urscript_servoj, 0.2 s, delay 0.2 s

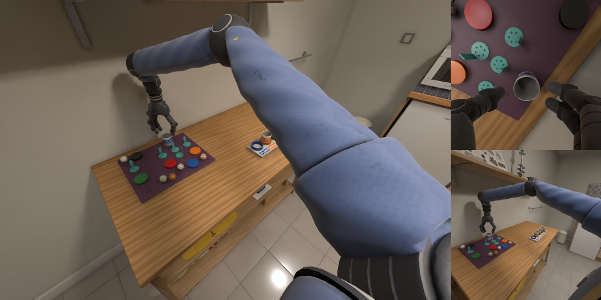R joints 107 7 -126 58 -70 32 96, 990 -62 97, 0 -1 -100, 70 71 -1, 69, tips 0 -47 177, 15 45 178, -15 45 178. Torso joints 621. Base. Head -24 40. Camera 136 -38 626, 70 -31 -64, -41 -91 0
servoj([1.8740, 0.1185, -2.1987, 1.0165, -1.2219, 0.5512, 1.6793])
rq_move(139)
set_thumb([0.000, -0.047, 0.177])
set_index([0.015, 0.045, 0.178])
set_middle([-0.015, 0.045, 0.178])
set_torso([0.621])
set_base([0.000, 0.000, 0.0000])
set_head([-0.4218, 0.6946])

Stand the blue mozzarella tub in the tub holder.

servoj([1.8519, 0.1209, -2.1939, 1.0181, -1.2088, 0.5298, 1.6869])
rq_move(180)
set_thumb([0.000, -0.035, 0.177])
set_index([0.015, 0.033, 0.178])
set_middle([-0.015, 0.033, 0.178])
set_base([0.000, 0.000, 0.0002])
